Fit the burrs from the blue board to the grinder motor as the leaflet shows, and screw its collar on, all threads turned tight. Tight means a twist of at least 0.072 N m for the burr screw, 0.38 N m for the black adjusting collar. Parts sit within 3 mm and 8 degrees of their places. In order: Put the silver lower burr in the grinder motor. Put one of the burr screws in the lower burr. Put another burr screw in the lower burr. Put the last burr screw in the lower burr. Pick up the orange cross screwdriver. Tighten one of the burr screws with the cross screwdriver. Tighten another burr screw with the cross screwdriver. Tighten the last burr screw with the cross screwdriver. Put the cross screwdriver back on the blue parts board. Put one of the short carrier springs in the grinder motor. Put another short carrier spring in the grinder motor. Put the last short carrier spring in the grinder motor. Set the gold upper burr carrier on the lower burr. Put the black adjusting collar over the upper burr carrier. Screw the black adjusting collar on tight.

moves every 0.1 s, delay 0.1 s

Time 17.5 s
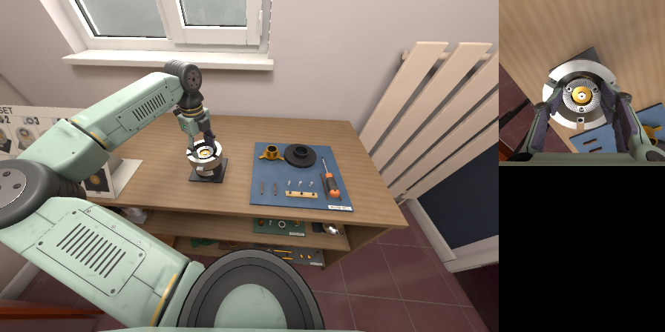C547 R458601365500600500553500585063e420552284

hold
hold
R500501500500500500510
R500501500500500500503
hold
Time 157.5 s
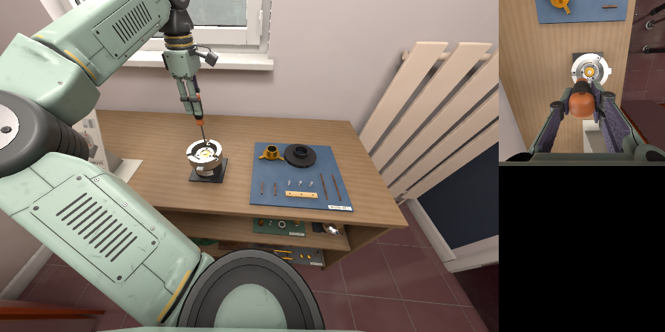C547 R460562370500600500499500400031e433531290

R500499499501440500500e498502500
R500500499501441500500e499501499
R501500499500441499500e500500499
R501499499500440500500e501498499
R501500500500439500500e499501501
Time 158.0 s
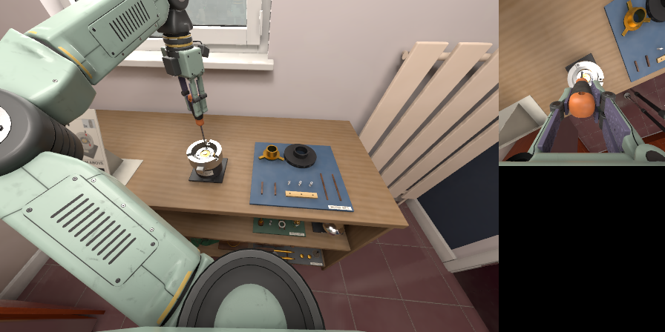C547 R460562370500600500590500455031e433530289

R501500500500440500500e500500500
R501500500500441500500e499502501
R501499500500441500500e499502501
R502500500500440500500e500500500
R502500500500441500500e501499500
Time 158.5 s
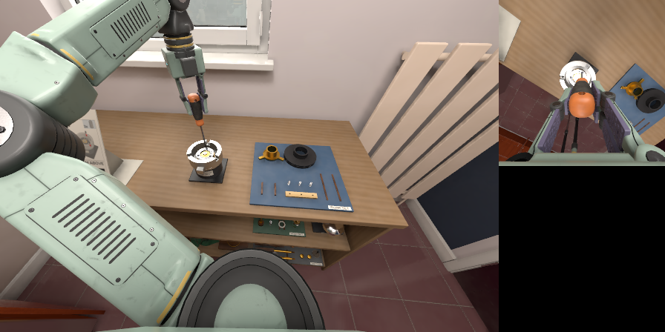C547 R460562370500600500579500561031e433531289

R501500501500441500500e502498501
R500499501500440500500e500501501
R500500501500444500500e500500501
R500503501500466500500
R500506500500491501500
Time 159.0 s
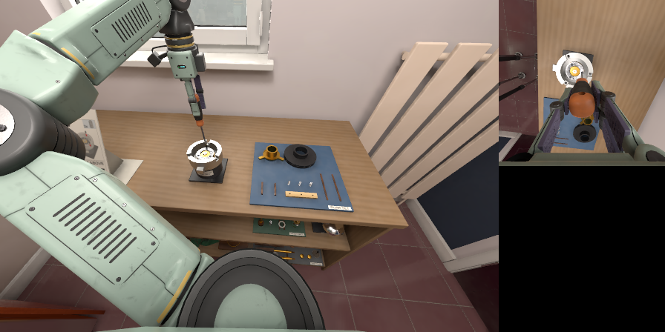C547 R461562370501600500486500599031e433530289

R500504499500523500500
R500502499500547500500
R500502499499557500500
R499502499499561500500
R498502499499560499500
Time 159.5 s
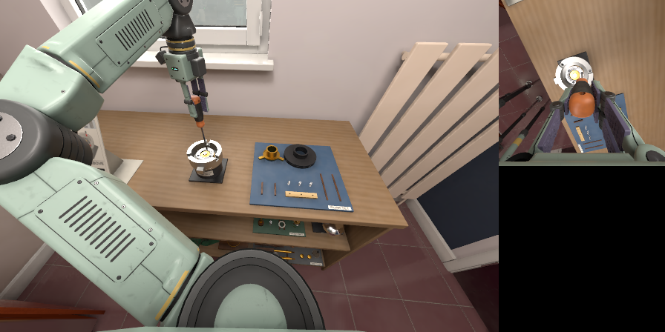C547 R461563370499600500548500588031e431534291

R498502499499561499500
R498502500499560500500e499506503
R499502500499560500500e501499500
R499502500499559500500
R499502500499562501500e500500500
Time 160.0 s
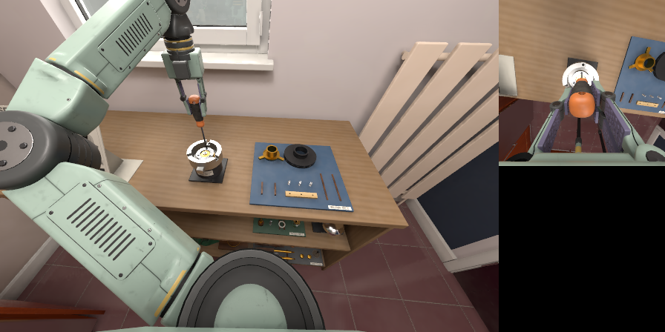C547 R460563370501600500600499495031e430539293

R498502501499560500500
R498502501500560500500e500498499
R499502501500560501500
R500502501500560501500e501499500
R500502502500560501500e501499500
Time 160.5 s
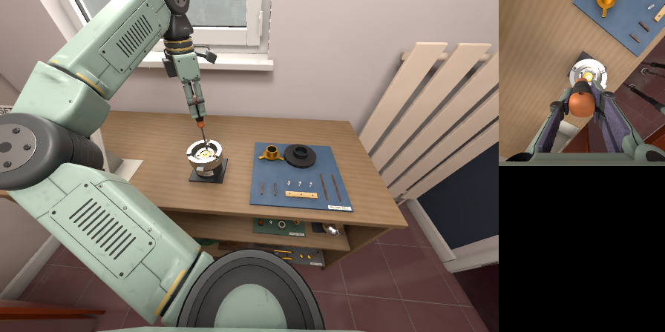C547 R460564370500600500539500408031e430540293

R500502502500560500500e501499501
R500502502500560500500e501499500
R500502501500560500500
R501502501500561500500e500499499
R501502501500560500500
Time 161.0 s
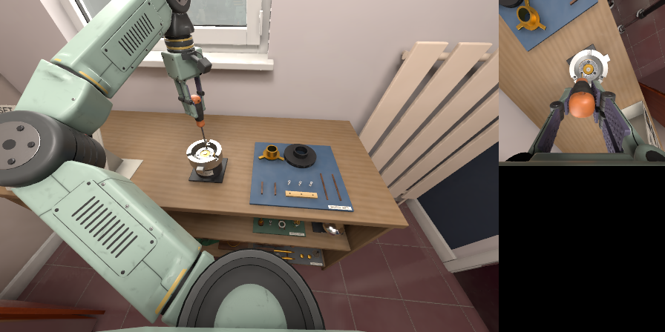C547 R460563371500600500434500425031e430540294

R501502500500561500500
R501502501500556500500e498506502
R500502500500535500500
hold
hold
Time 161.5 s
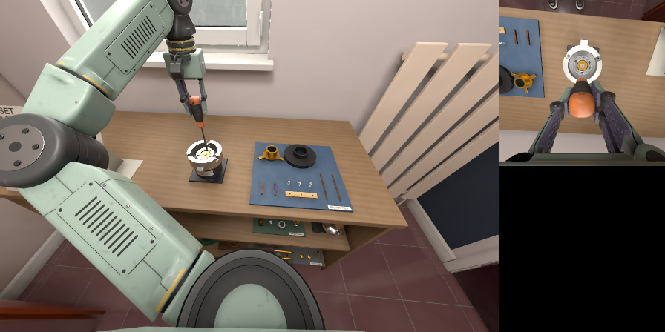C547 R460564371500600500400500502031e430541295

R500502501500500500500
hold
R500501501
R500498501
R500496500500495500500
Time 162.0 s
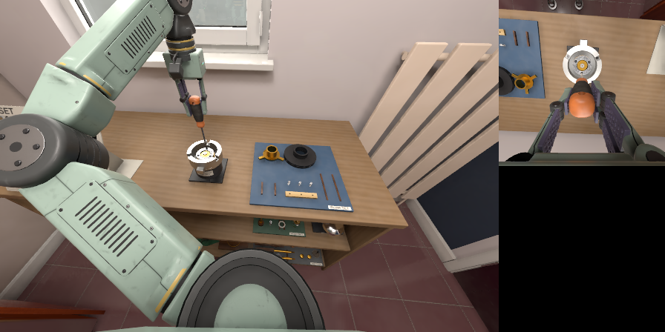C547 R460564371500600500400500503031e430541295

R500495500501475500500
R499497500501453500500
R498499500500443500500e504484491
R498500499500439500500
R499500499500440500500
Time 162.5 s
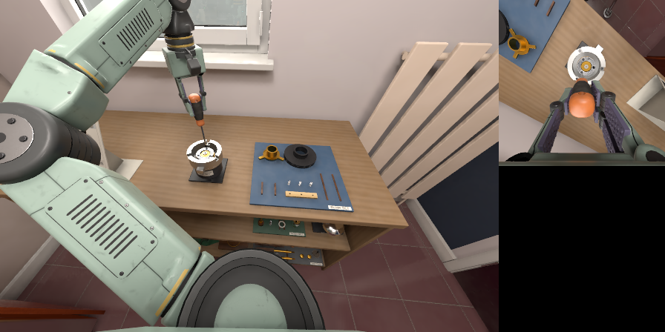C547 R460562371500600500421499438031e431536293

R500499499501440500500
R499499499501441500500
R499500499500441500500e501495495
R500500499500440499500e499500499
R500500499500440500500e499500499
